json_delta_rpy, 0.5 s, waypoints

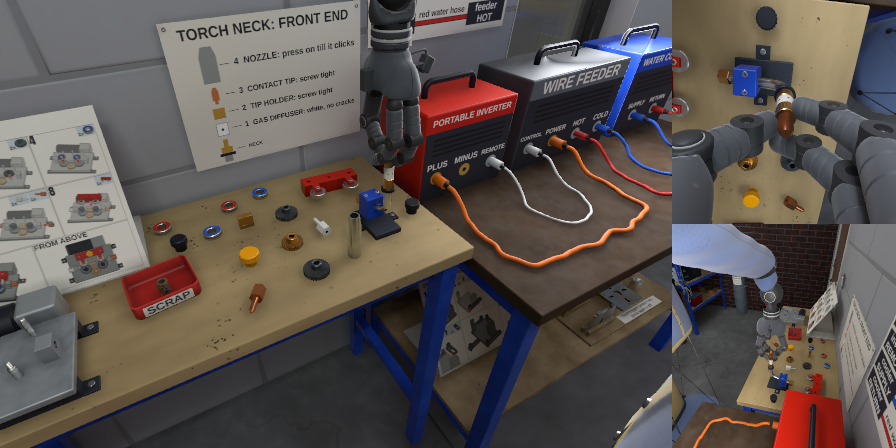R 645 -97 997, 0 0 -100, -99 11 0, 0, tips 0 -15 176, 15 15 178, -15 -2 173. Base. Camera 183 327 1320, 66 -45 -60, -58 -81 -3

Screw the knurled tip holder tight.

{"arm": {"position": {"x": 0.2, "y": 0.0, "z": -0.4}, "rotation": {"roll": 0.0, "pitch": 0.0, "yaw": -22.8}, "thumb": {"thumb_x": 0.0, "thumb_y": 18.1, "thumb_z": -8.7}, "index": {"index_x": 0.0, "index_y": -16.0, "index_z": -6.2}, "middle": {"middle_x": 0.0, "middle_y": -2.3, "middle_z": -2.4}}, "base": {"forward": 0.0, "left": 0.2, "turn_left": 0.0}}
